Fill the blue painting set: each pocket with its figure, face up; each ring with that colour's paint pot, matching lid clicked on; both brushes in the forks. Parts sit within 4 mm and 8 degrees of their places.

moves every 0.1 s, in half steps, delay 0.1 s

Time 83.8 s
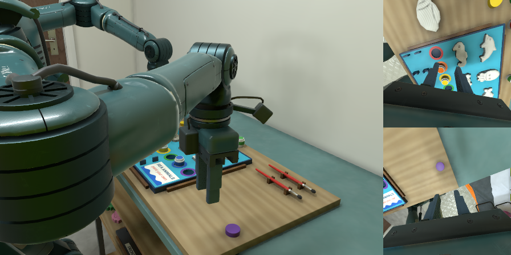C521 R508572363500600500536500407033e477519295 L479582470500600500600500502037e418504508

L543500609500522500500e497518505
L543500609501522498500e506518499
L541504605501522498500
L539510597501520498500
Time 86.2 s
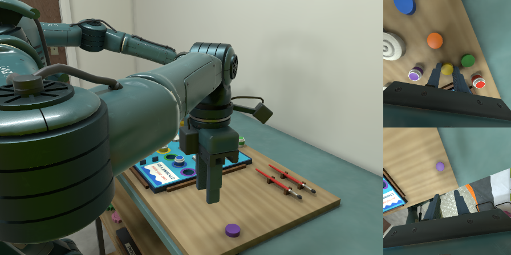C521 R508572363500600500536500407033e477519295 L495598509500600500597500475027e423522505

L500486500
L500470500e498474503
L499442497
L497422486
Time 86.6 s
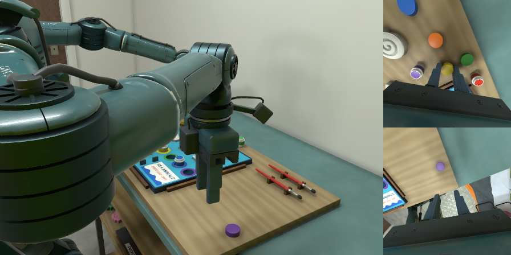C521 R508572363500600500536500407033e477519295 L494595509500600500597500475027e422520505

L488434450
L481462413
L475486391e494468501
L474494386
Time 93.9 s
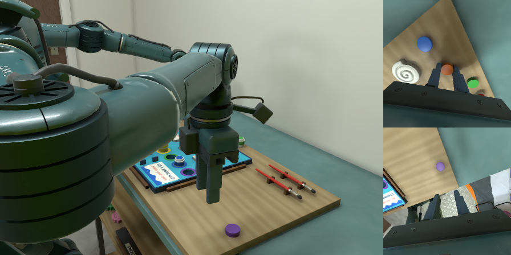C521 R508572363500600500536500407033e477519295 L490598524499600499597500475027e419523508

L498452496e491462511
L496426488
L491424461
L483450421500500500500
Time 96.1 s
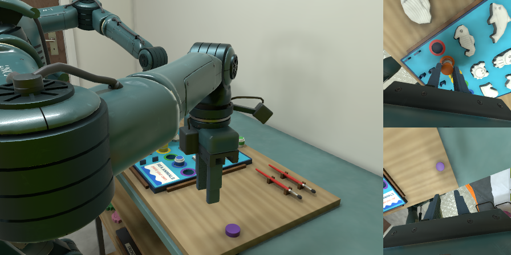C521 R508572363500600500536500407033e477519295 L474587461499600499597501475027e421506506

L499512502
L500512500
L500512500
L500512500
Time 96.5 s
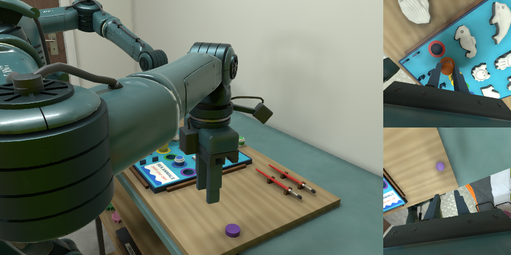C521 R508572363500600500536500407033e477519295 L475590461499600499597501475027e421507506

L500512500
L500512500
L500516500
hold
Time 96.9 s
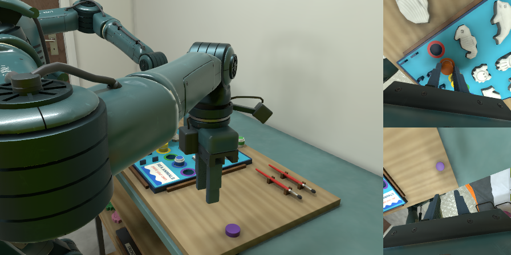C521 R508572363500600500536500407033e477519295 L475591461499600499597500475027e421508506

L500510500
L500506500
L500502500
L500500500
hold
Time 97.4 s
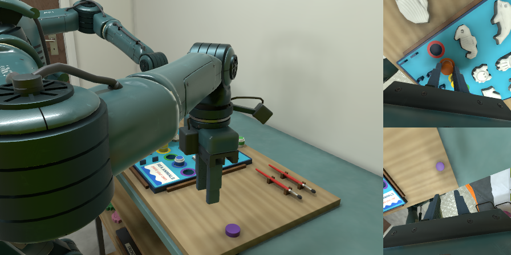C521 R508572363500600500536500407033e477519295 L475591461499600499597501475027e421508506

hold
L500500500500500500510
L500500500500500500508
hold
hold
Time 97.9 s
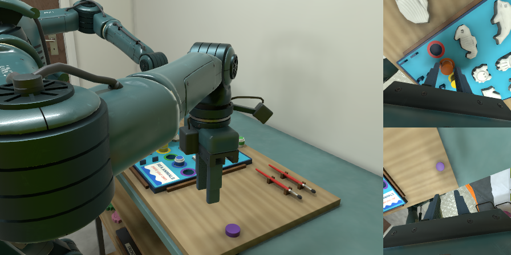C521 R508572363500600500536500407033e477519295 L475591461499600499597501475035e421508506

L500494500
L500482500
L501466514
L502454539e475470518
L504460570500500500503
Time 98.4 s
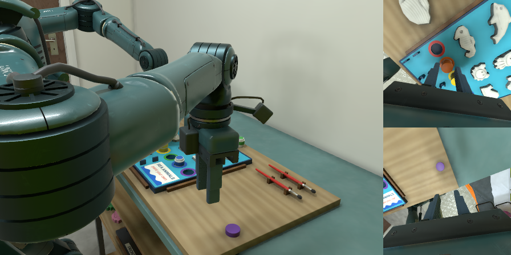C521 R508572363500600500536500407033e477519295 L475587462499600499597501475035e420506507

L506480597
L506496612
L504500615
L504500615e466506524
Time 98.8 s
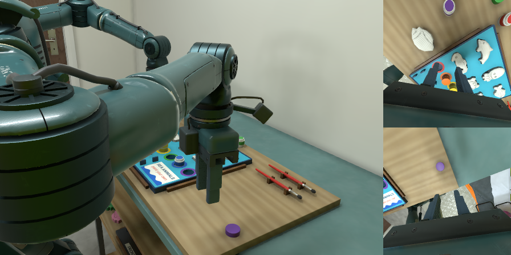C521 R508572363500600500536500407033e477519295 L476582480499600499597500475038e412504513

L504500615
L506500616
L506500616
L507500615
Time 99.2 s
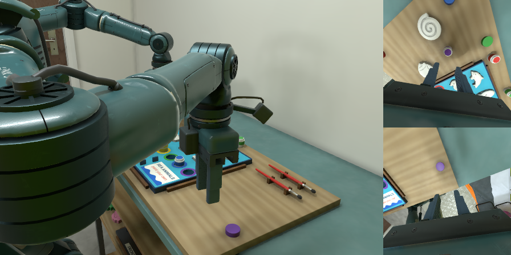C521 R508572363500600500536500407033e477519295 L477582504499600499597500475038e406507518

L507500615
L506506609e513516494
L505512599
L504518570
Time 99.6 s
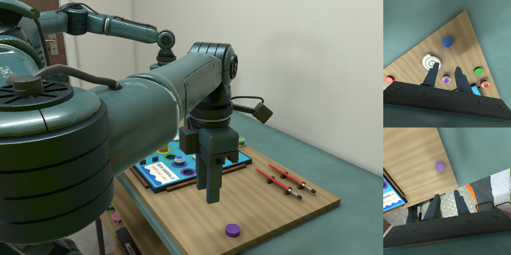C521 R508572363500600500536500407033e477519295 L479583528499600499597500475038e406511518

L503526537
L503522511
L502512501
hold
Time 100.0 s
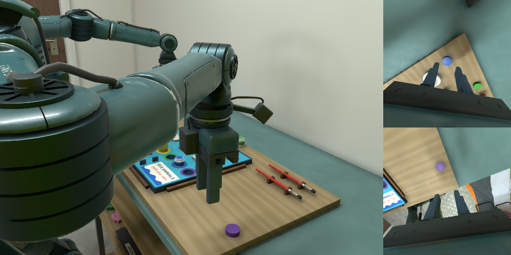C521 R508572363500600500536500407033e477519295 L479587538500600499597500475038e410516516

hold
L500512500
L500524500
L500542500
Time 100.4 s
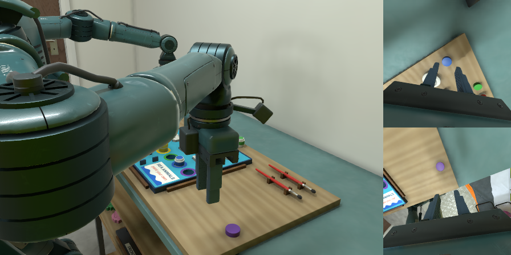C521 R508572363500600500536500407033e477519295 L479588538500600499597500475038e410516516

L500550500
L500542500
L500524500
L500510500
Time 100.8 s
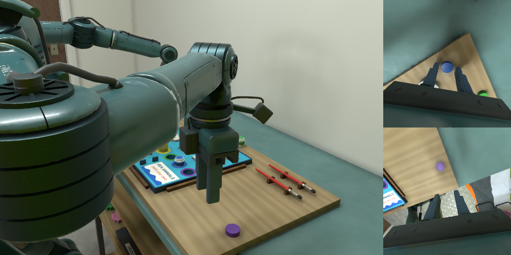C521 R508572363500600500536500407033e477519295 L479597538500600499597500475038e411521515

hold
hold
L500500500500500500480
hold
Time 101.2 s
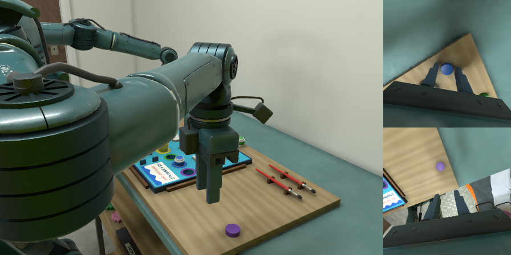C521 R508572363500600500536500407033e477519295 L479598538500600499597500475038e411522515

hold
hold
L500498500
L500486500
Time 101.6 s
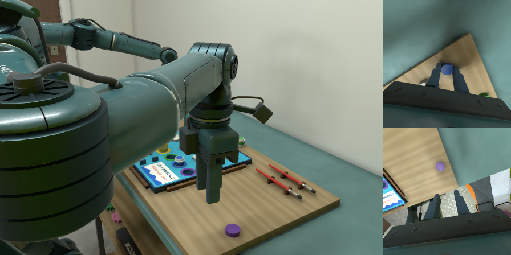C521 R508572363500600500536500407033e477519295 L479598538500600499597500475027e411522515

L500470500
L499444497
Re501500498 L501424487e487450510
L507434450e489450507
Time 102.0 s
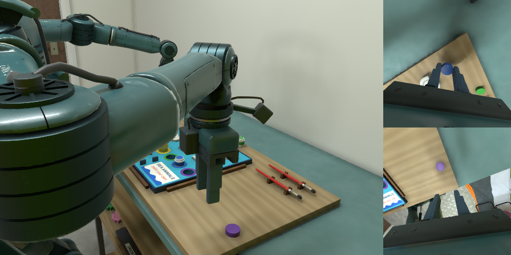C521 R508572363500600500536500407033e477519295 L479590538500600499597500475027e410519516

L511460413e496460502
L513484391e499470497
L515494385
L516500383
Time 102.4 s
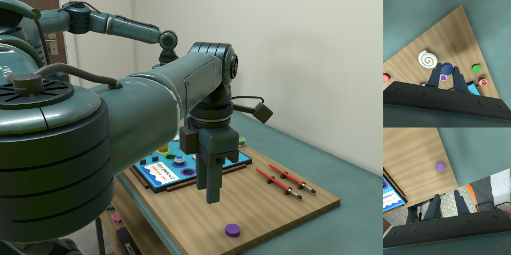C521 R508572363500600500536500407033e477519295 L481582519500600500597500475027e408510517

L516500383
L516500383
L516500383e538488469
L516500383e541486464
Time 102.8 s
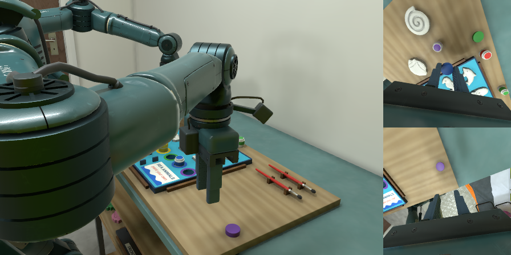C521 R508572363500600500536500407033e477519295 L484582495499600500597500475027e413508513

L515500385e543492461
L516500383e543496456
L515500385e548498449
L515500385e545498446
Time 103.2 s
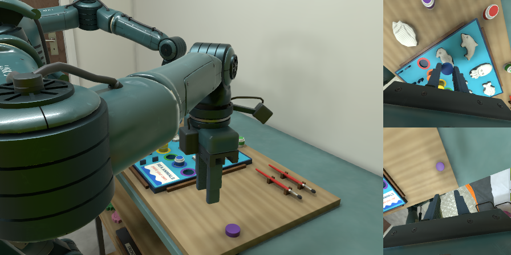C521 R508572363500600500536500407033e477519295 L487582470499600500597501475027e422506505

L515500385e547500439
L516500383
L516500386
L514508396
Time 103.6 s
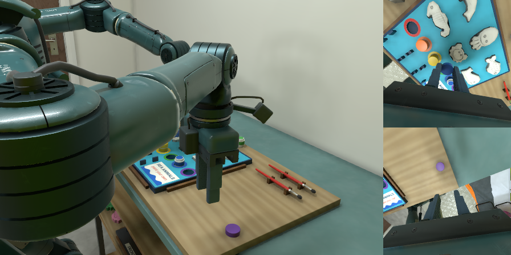C521 R508572363500600500536500407033e477518295 L490582446499600500597501475027e432506492

L511514413
L507524446
L503526476e508508479
L500518496e501502494
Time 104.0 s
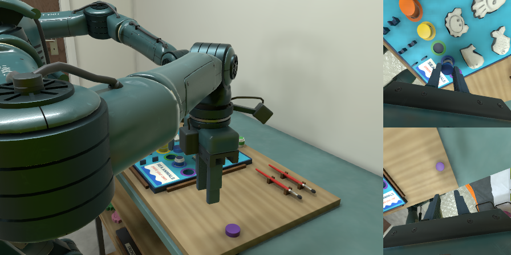C521 R508572363500600500536500407033e477519295 L492586431499600500597501475027e439509479

L500506500
hold
hold
L502502501
L502504501
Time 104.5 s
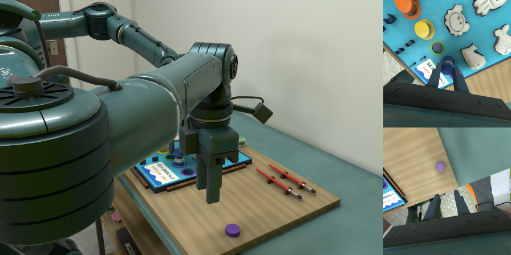C521 R508572363500600500536500407033e477519295 L492587430499600499597501475027e439510478

L503506499
L501508498
L500510500
L500510500
